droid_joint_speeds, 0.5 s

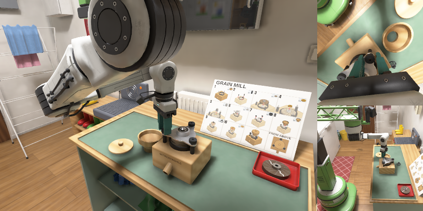R joints -97 62 94 124 -64 -101 1, 633 157 170, 1 0 -100, 46 89 0, 35. Torso joints 428. Camera 149 -194 516, 73 57 -38, 61 -79 -3

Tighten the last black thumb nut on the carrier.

[-0.06, -0.45, -0.27, 0.03, 0.28, -0.42, -1.93, 0.62, 0.000]
